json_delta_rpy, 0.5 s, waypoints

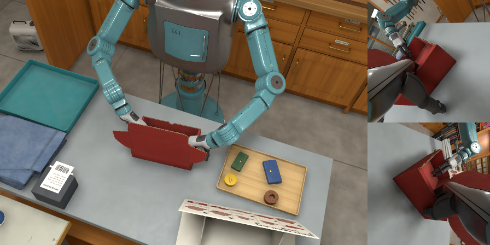R 587 -67 39, 42 -2 -91, 1 100 -1, 11, tips 15 44 123, 23 70 127, 4 70 127. L 557 179 16, 17 -4 -98, 2 100 -4, 88, tips 17 4 124, 21 -97 127, 4 -102 125. Base. Camera 1305 332 1337, -55 -15 -82, -31 95 3

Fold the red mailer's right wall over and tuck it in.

{"right": {"position": {"x": 3.2, "y": 3.1, "z": 0.0}, "rotation": {"roll": -0.4, "pitch": -1.2, "yaw": 0.0}, "grip": 0.00, "thumb": {"thumb_x": 4.0, "thumb_y": 22.3, "thumb_z": -10.8}, "index": {"index_x": -3.5, "index_y": -28.8, "index_z": -9.4}, "middle": {"middle_x": 1.1, "middle_y": -13.2, "middle_z": -4.9}}, "left": {"position": {"x": -2.1, "y": 4.4, "z": -17.5}, "rotation": {"roll": 2.7, "pitch": 0.5, "yaw": -0.4}, "grip": 0.76, "thumb": {"thumb_x": 0.2, "thumb_y": -0.5, "thumb_z": -0.6}, "index": {"index_x": 4.0, "index_y": 6.8, "index_z": 1.3}, "middle": {"middle_x": 0.1, "middle_y": -0.3, "middle_z": 0.3}}, "base": {"forward": -0.1, "left": -0.1, "turn_left": 0.0}}
